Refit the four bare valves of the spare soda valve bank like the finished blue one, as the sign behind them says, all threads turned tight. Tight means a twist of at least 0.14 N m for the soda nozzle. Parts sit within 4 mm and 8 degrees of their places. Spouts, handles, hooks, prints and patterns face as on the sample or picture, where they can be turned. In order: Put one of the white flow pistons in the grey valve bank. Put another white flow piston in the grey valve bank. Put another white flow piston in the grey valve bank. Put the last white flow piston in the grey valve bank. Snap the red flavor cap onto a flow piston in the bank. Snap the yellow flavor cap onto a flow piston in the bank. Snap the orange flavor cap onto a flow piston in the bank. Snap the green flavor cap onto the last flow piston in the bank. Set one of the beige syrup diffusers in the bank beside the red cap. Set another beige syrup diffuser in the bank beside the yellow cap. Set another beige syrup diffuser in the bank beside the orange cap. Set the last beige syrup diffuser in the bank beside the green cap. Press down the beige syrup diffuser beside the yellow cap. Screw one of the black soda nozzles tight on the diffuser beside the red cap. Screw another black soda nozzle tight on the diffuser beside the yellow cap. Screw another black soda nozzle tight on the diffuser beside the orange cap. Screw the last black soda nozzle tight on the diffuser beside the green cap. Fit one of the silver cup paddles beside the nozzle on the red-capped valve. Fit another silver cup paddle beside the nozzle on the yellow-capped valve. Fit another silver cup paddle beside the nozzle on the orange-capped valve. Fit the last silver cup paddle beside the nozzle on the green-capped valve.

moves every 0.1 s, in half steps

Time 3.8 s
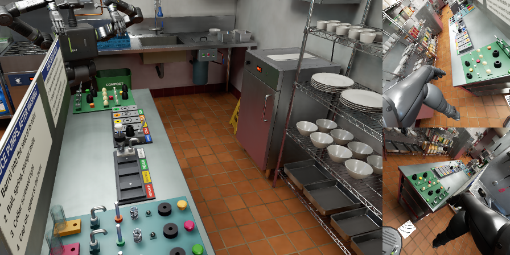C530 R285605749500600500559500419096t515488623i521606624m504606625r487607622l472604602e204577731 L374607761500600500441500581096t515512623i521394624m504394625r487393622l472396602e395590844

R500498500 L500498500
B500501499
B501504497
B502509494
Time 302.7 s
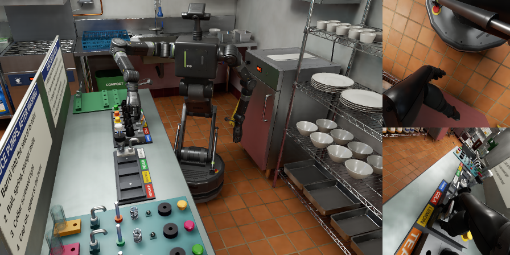C530 R429685603493600498528500404014t515531624i524560624m505560624r490543556l478542551e390615693 L601818776512568572511427567096t515512623i521394624m504394625r487393622l472396602e610691754

R498492499
Rt503529489m500488495
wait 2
Rt502522492i498490497m500490496
R501494498t500507498i499496499m500497499
Rt500499500i500501500m499500500
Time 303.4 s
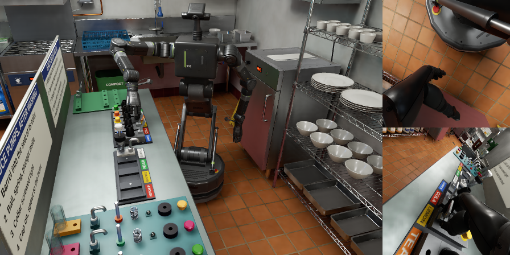C530 R429685603493600498528500404015t515531624i524562625m506561625r490543556l478542551e390614693 L601818776512568572511427567096t515512623i521394624m504394625r487393622l472396602e610690754

Rt500499500m499501500
Rt500499499i500502499m500502499
Rt500499499m500502499
Rt500498500i500503500m500502500
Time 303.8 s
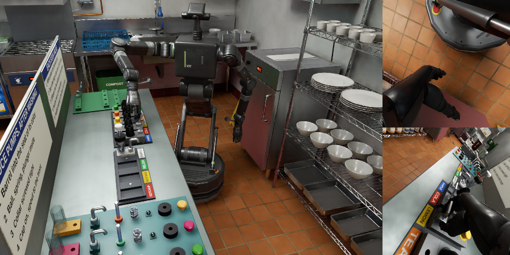C530 R429684603493600498528500404020t515529624i524564624m506564624r490543556l478542551e390614693 L601818776512568572511427567096t515512623i521394624m504394625r487393622l472396602e610690754

Rt500498500i500502500m500501500
R499498497m500501500r500498503l500499501
R496482498i500500501m500501500r500498507l501498505
R495462498r500500505l500499504e500484504
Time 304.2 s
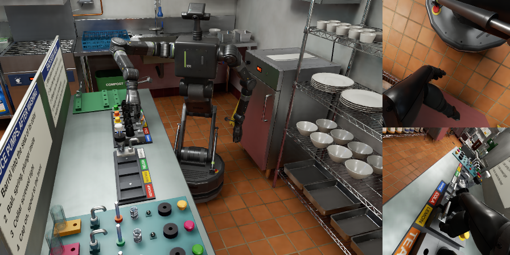C530 R428682603493600498528500404023t515527624i524566625m506565625r490541561l479540554e390614694 L601818776512568572511427567096t515512623i521394624m504394625r487393622l472396602e610691754

R493440497i500500501r500500502l500499503e499474511
R487428500t500498501i500503500m501504501r500500502l500500502e498472514
R461438524
R431460550r500500502l500500502
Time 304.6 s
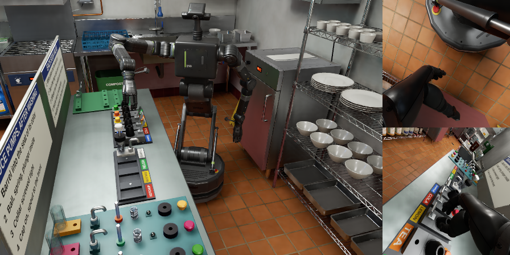C530 R425669604493600498528500404028t515525625i524568626m506568625r490541563l478540557e388609699 L601818776512568572511427567096t515512623i521394624m504394625r487393622l472396602e610691754

R414478568t500499500r500500502
R410486571r500500502l500500502
R410490571e465522592
R413494570r500499501l501500501
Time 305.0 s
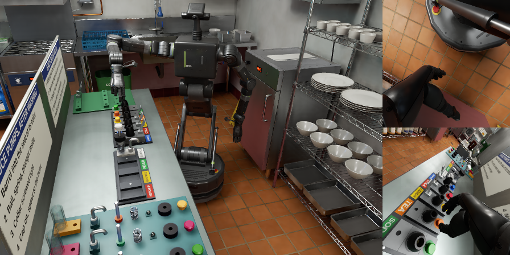C530 R403666621493600497528499404029t515525625i524569626m507569625r490541565l478540559e379614717 L600818777512568572511427567096t515512623i521394624m504394625r487393622l472396602e610691754

R415494571503498499500r500499501
R415494571
R413496570
R410498571
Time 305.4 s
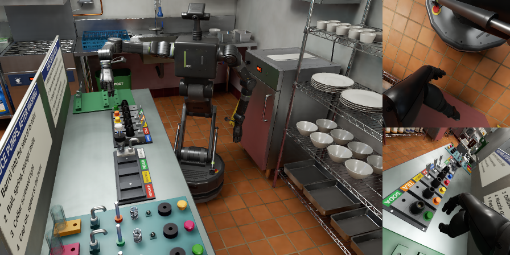C530 R387665635494600498528500404029t515525625i524569626m507569625r490540566l479540559e375622735 L600818777512568572511427567096t515512623i521394624m504394625r487393622l472396602e610690754

R413498570500498500500
R413496570
R415496571
R412498572
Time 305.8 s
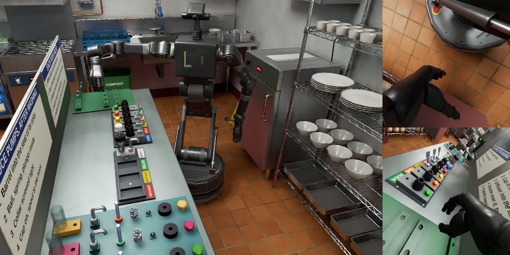C530 R366664653494600497529499404029t515525625i524569626m507569625r490540566l479540559e376629748 L600818776512568572511427567096t515512623i521394624m504394625r487393622l472396602e610690754

R415500571
R412500572
R415500571502498501500
R416500569e507516519
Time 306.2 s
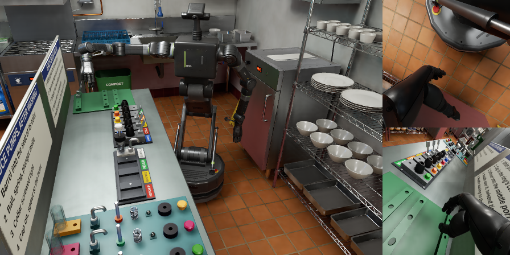C530 R348665669494600498530500405029t515525625i524569626m507569625r490540566l479540559e377633756 L600818776512568572511427567096t515512623i521394624m504394625r487393622l472396602e610690754

R413500570e504514511
R412502572e501508503
R415504571e499498497
R416504569e497490488
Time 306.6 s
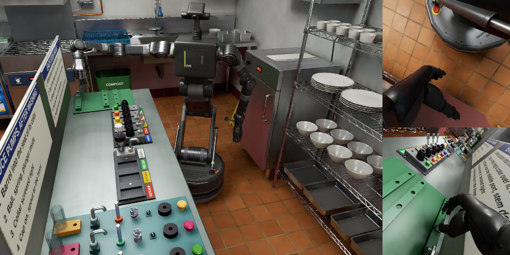C530 R329666684494600498530500405029t515525625i524569626m507569625r490540566l479540559e377635757 L600818776512568572511427567096t515512623i521394624m504394625r487393622l472396602e610690754

R420504565
R428506557499498502500
R448514542
R469518525
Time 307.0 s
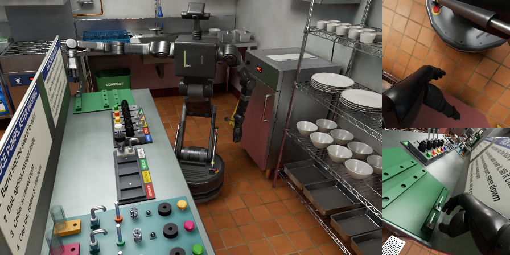C530 R316668696494600497531499405029t515524625i524569626m507569625r490540566l479540559e376631751 L600818776512568572511427567096t515512623i521394624m504394625r487393622l472396602e610690754

R487512509
hold
hold
hold
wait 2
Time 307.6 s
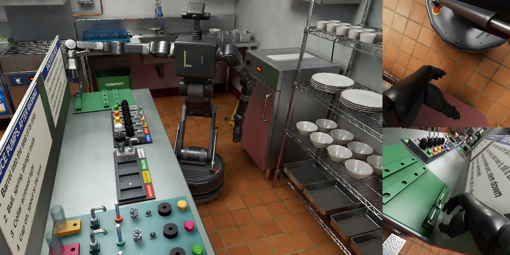C530 R315669697493600497531500405029t515525625i524569626m507569625r490540566l479540559e376630750 L600818776512568572511427567096t515512623i521394624m504394625r487393622l472396602e610690754

R503496497
hold
hold
hold
R503528499
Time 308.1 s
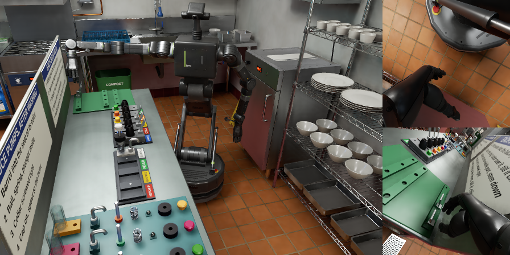C530 R315669697493600497531500405029t515525625i524569626m507569625r490540566l479540559e376630750 L600818776512568572511427567096t515512623i521394624m504394625r487393622l472396602e610690754

R502556501
R502572501
R503566499500502500500
R503554499
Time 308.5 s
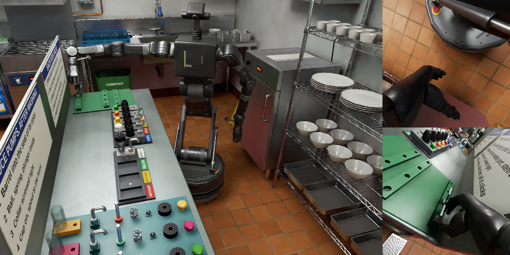C530 R315683697494600498531500405029t515525625i524569626m507569625r490540566l479540559e376632752 L600818776512568572511427567096t515512623i521394624m504394625r487393622l472396602e610690754

R503540499
R503520499
hold
hold
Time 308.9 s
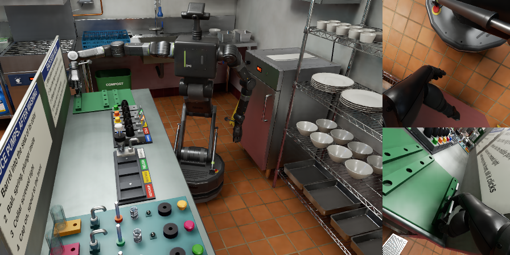C530 R315688697494600498530500405029t515525625i524569626m507569625r490540566l479540559e376632752 L600818776512568572511427567096t515512623i521394624m504394625r487393622l472396602e610690754

Rt500504500i500497500m500497500
Rt500506500i500494500m500494500
hold
Rt500505500i500494500m500494500
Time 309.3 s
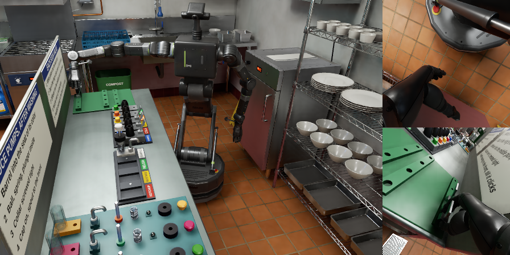C530 R315688697494600498530500405019t515530625i524563626m507564626r490540566l479540559e376632752 L600818776512568572511427567096t515512623i521394624m504394625r487393622l472396602e610690754

Rt500505500i500494500m500494500
Rt500501499i499498499m500499499
Rt501512496i499495498m499495497r500500499l500500499
Rt503523491i498491496m499491495r500500497l500500497
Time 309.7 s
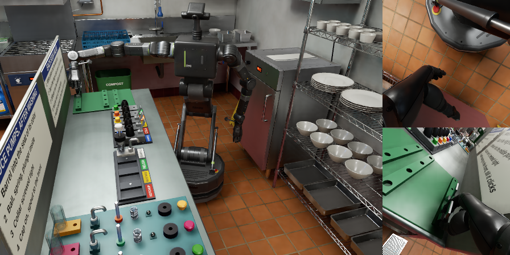C530 R315688697494600498530500405016t515531624i524561625m506562625r490540565l479540558e376632752 L600818776512568572511427567096t515512623i521394624m504394625r487393622l472396602e610690754

R502496496t504529488i498487495m499487494
R502482496t503527489i498486495r500500497l501500498
R502464496r500500497l501501498
R503444497i497486495r500500497l501501498
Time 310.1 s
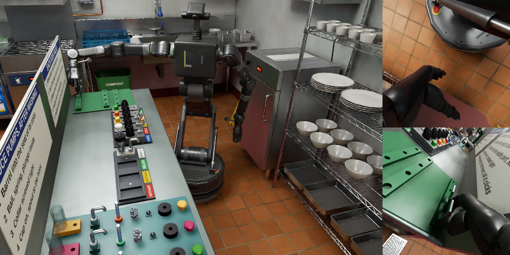C530 R315685697494600498530500405014t515532624i525561625m506562625r490540562l479540556e376632752 L600818776512568572511427567096t515512623i521394624m504394625r487393622l472396602e610690754

R503428497r500500497l500500498
R510414492r500500497l500500498
R522408481
R550428463t503526490r500501498l500501498
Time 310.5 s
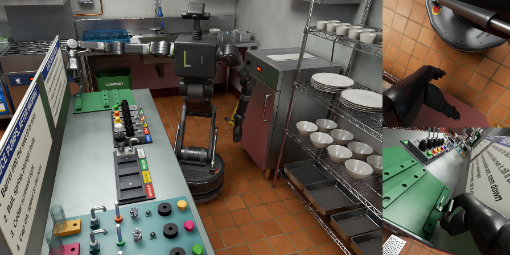C530 R318666695493600497530500405014t515532624i523562625m506562625r490540558l479540553e376631753 L600818777512568572511427567096t515512623i521394624m504394625r487393622l472396602e610690754

R578456445e508528530
R593476435
R595484431r499501499l500501499
R595488431501500498500
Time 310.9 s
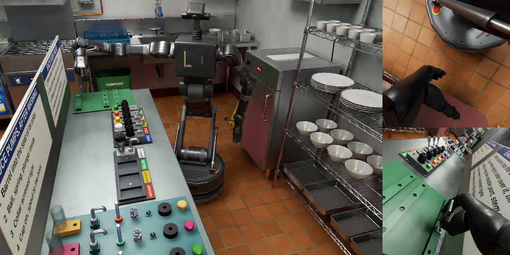C530 R337661682493600498530500405014t515532624i523562625m506562625r490541557l478542551e378636759 L600818776512568572511427567096t515512623i521394624m504394625r487393622l472396602e610691754

R595490431
R597490432r500502499
R596492434
R594492433500502500500
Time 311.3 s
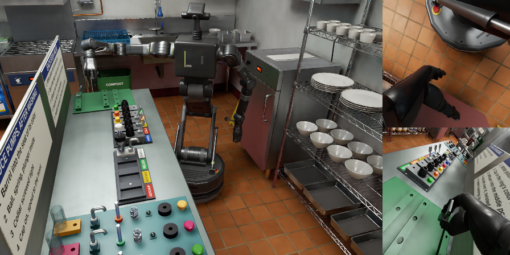C530 R357660668493600498530500405014t515532624i523562625m506562625r490543556l478542551e378635759 L601818776512568572511427567096t515512623i521394624m504394625r487393622l472396602e610690754

R595494431
R595494431
R594496433
R594496433
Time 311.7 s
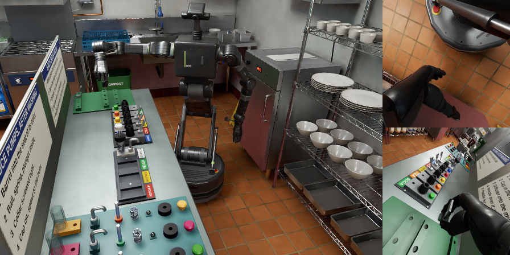C530 R376659654493600498529500404014t515532624i523562625m506562625r490543556l478542551e376631752 L600818776512568572511427567096t515512623i521394624m504394625r487393622l472396602e610690754

R594496433
R594498433500502500500
R595498431e500464438
R595500431t502526490e504458434
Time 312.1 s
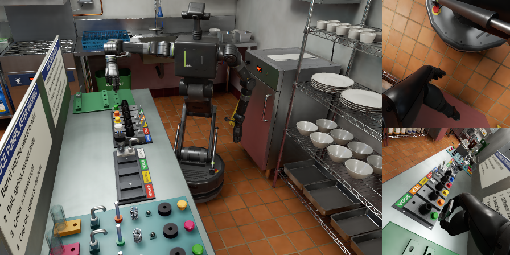C530 R396659641493600498528500404014t515532624i523562625m506562625r490543556l478542551e375624740 L601818776512568572511427567096t515512623i521394624m504394625r487393622l472396602e610690754

R595500431e507456426
R594504433e512462420
R593504435e518464416
R587516439500502500500e521470420
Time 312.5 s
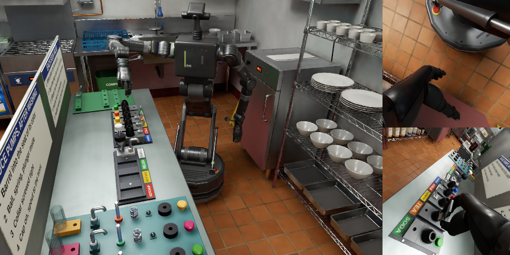C530 R416660627493600498528501404014t514532624i523561625m506562625r490543556l478542551e378615723 L601818776512568572511427567096t515512623i521394624m504394625r487393622l472396602e610690754

R575534446e522482429
R546558466e513498457
R514580489
R498574499
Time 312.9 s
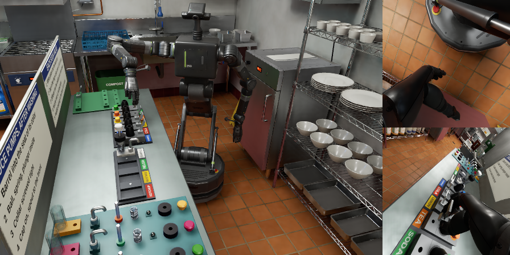C530 R424673621493600499528501404014t514532624i523561625m506562625r490543556l478542551e381614712 L601818776512568572511427567096t515512623i521394624m504394625r487393622l472396602e610691754

R497552501
R498528499
hold
hold
R501500498
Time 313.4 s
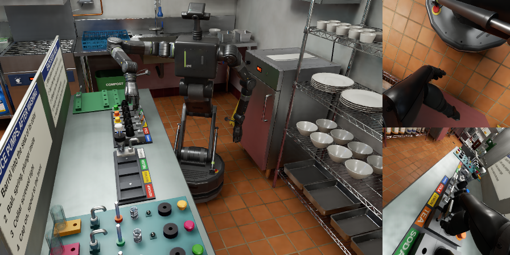C530 R424679622493600498528500404014t514532624i523561625m506562625r490543556l478542551e380617712 L601818776512568572511427567096t515512623i521394624m504394625r487393622l472396602e610690754

R501500498498500499500
R501506498498502495500
R500510500499504493500
R500514500498502495500
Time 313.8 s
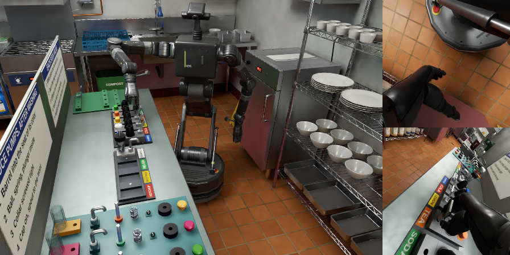C530 R424680622496600498526499404014t514532624i523561625m506562625r490543556l478542551e380618712 L601818776512568572511427567096t515512623i521394624m504394625r487393622l472396602e610690754

R501516498
R501522498
R501524498
R501516498
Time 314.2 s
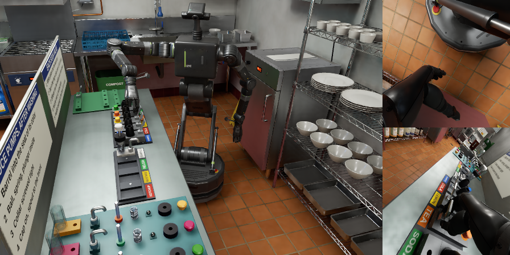C530 R424684622497600497526498404014t514532624i523561625m506562625r490543556l478542551e380620712 L601818776512568572511427567096t515512623i521394624m504394625r487393622l472396602e610690754

hold
hold
R500512500t503528489i498485495m499486494
R498520499t503529488i498484494m499485493
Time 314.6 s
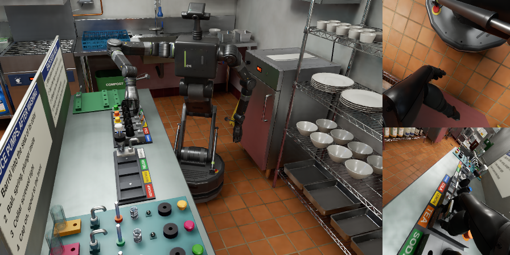C530 R424685622497600496526497404014t514532624i523561625m506562625r490543556l478542551e380620712 L601818776512568572511427567096t515512623i521394624m504394625r487393622l472396602e610690754

R497528501t503530487
R495534502
R495538502t505531486
R495542502
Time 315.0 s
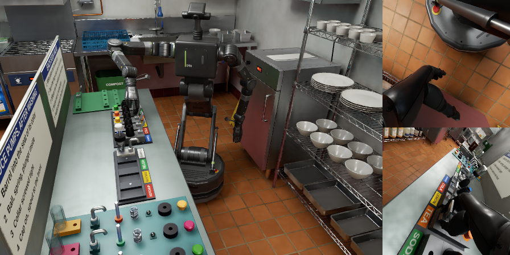C530 R424685622497600495526495404013t513532624i524560625m506561624r490543556l478542551e380621712 L601819777512568572511427567096t515512623i521394624m504394625r487393622l472396602e610690754

Re503502497
hold
hold
hold
R497520503t505531488i498486495m500487495
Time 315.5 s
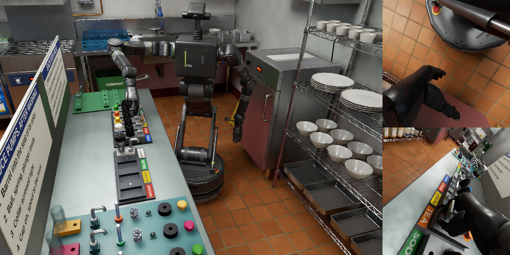C530 R424686621497600494526495404013t513532623i524560625m506561624r490543556l478542551e380620712 L601819777512568572511427567096t515512623i521394624m504394625r487393622l472396602e610691754

R500502500
R500496500t505529488i497486495
R502490501
R502490501
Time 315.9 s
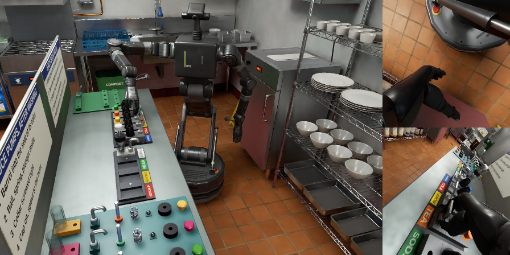C530 R424685621497600497526498404014t514532624i523560625m507561625r490543556l478542551e380619712 L600818776512568572511427567096t515512623i521394624m504394625r487393622l472396602e610690754

hold
hold
Rt502515495i499493497m499493497
Rt500499500i500499500m500499500
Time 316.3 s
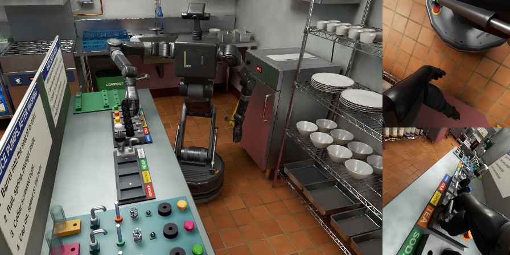C530 R424685622497600497526498404014t514532624i523561625m507562625r490543556l478542551e380619712 L600818776512568572511427567096t515512623i521394624m504394625r487393622l472396602e610690754

Rt500499500i500501500m500501500
Rt500498500i500501500m500501500
Ri500502499m500501499
Rt500498500i500502500m500502499
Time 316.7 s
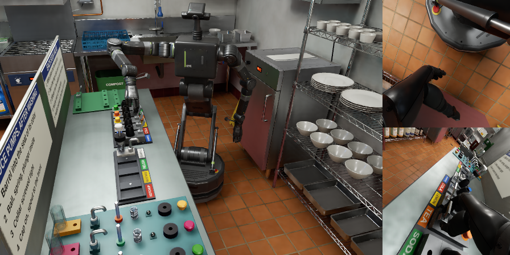C530 R424684622497600496526497404020t514529624i523564625m507564625r490543556l478542551e380619713 L601818777512568572511427567096t515512623i521394624m504394625r487393622l472396602e610690754

Rt500498500i500502500m500502499
Rt500498500
R499492497t501499500m500501500r500498503l501498502
R497474497i500501500m499500501r500497504l500499503
R495452496r500500505l501498506
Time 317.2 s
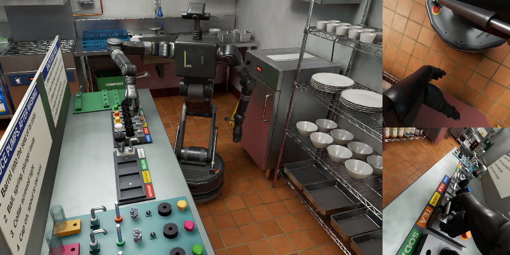C530 R423682622497600497526497404023t514527624i523566625m507566625r490541559l478541553e380619713 L600818776512568572511427567096t515512623i521394624m504394625r487393622l472396602e610690754

R493432497r500499503l500499503
R475430506t501497501i500503500m500503500r500500502
R445446525r500500502l500500502
R420464540502500501500r500500502e483510567
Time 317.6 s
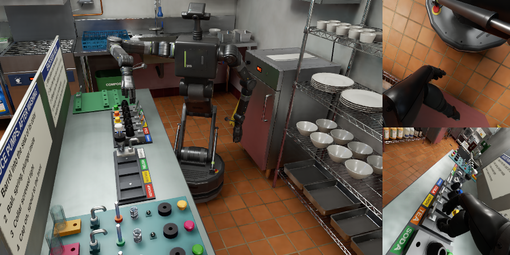C530 R418669624497600497526497404028t515525625i523568625m506568625r490541562l478540556e378617719 L601818776512568572511427567096t515512623i521394624m504394625r487393622l472396602e610690754

R407476550r500500502e484518574
R403486553502498501500r500500502l500500502e487524577
R403492553r500500502
R404494551502498501500
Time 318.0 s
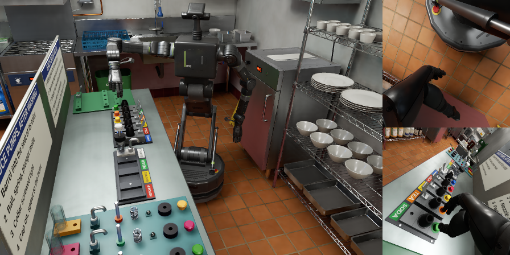C530 R400665634496600497527498404029t515524625i523569625m507569625r490541565l478540559e375622735 L600818777512568572511427567096t515512623i521394624m504394625r487393622l472396602e610691754

R404494551
R406496552l501499500
R405498554501498503500
R405498554
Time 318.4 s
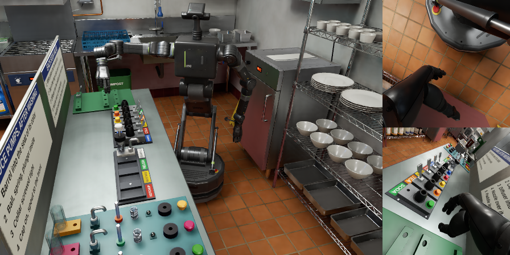C530 R377664647496600497528498404030t515524625i523569625m507569625r490541566l479539559e375628746 L600818777512568572511427567096t515512623i521394624m504394625r487393622l472396602e610690754

R405498554
R406498552
R406498552501498503500
R403500553
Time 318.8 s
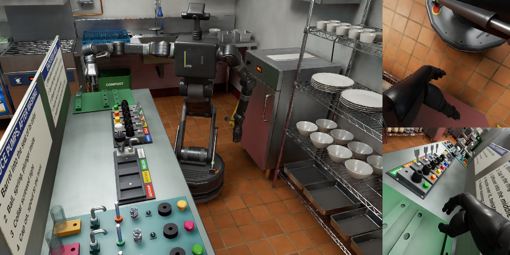C530 R357664659495600497529499404030t515524625i523569625m507569625r490541566l479539559e376631752 L600818776512568572511427567096t515512623i521394624m504394625r487393622l472396602e610690754

R403500553
R405502554502498501500
R406504552
R410504549501498503500
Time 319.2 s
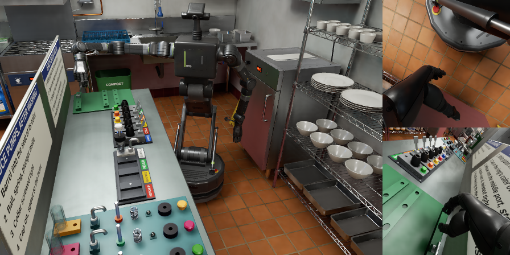C530 R336665671495600498530499405030t515524625i523569625m507569625r490541566l479539559e376630751 L600818776512568572511427567096t515512623i521394624m504394625r487393622l472396602e610690754

R416506545
R432512537
R456518524501500503500
R477518512
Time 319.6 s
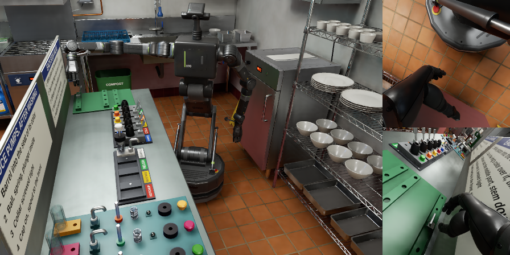C530 R322668679494600498530500405030t515524625i523569625m507569625r490541566l479539559e375628746 L600818776512568572511427567096t515512623i521394624m504394625r487393622l472396602e610691754

R492508503
hold
hold
hold
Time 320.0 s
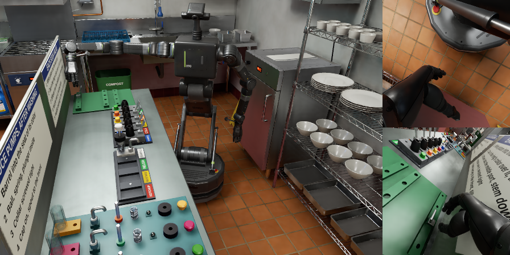C530 R320669680494600498530500405030t515524625i523569625m507569625r490541566l479539559e375628745 L601818776512568572511427567096t515512623i521394624m504394625r487393622l472396602e610691754

R501528498
R502558501
R502572501
R503568499
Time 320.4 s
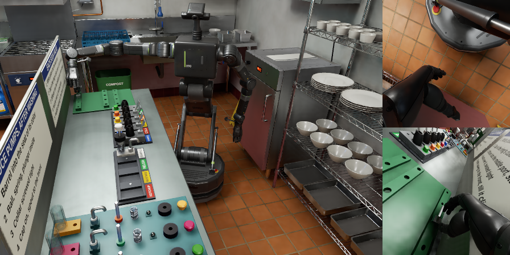C530 R320681680494600498530500405030t515524625i523569625m507569625r490541566l479539559e375629746 L600818776512568572511427567096t515512623i521394624m504394625r487393622l472396602e610691754

R503556499
R503540499
R501518498
R501504498
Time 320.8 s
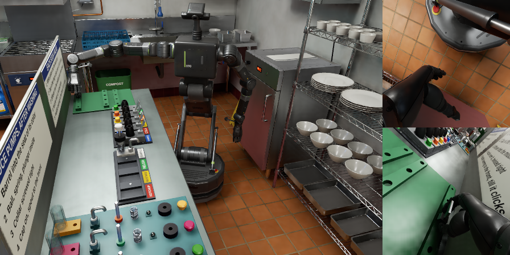C530 R320688680494600498530500405030t515524625i523569625m507569625r490541566l479539559e375630746 L600818777512568572511427567096t515512623i521394624m504394625r487393622l472396602e610691754

hold
R503498497t500504500i500497500m500497500
Rt500507500i500495500m500495500
Rm500495500
Rt500506500i500495500m500495500
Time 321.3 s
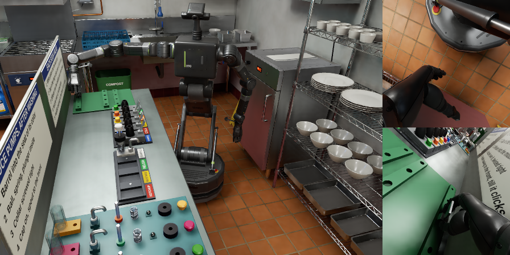C530 R321688680494600498530500405020t515530625i523565625m506565625r490541566l479539559e375630746 L600818776512568572511427567096t515512623i521394624m504394625r487393622l472396602e610691754

Rt500501500i500495500m500495500
Ri500495500m500499500
Rt500509498i500498499m500497499
Rt502521493i499494497m499493496r500500498l500501498
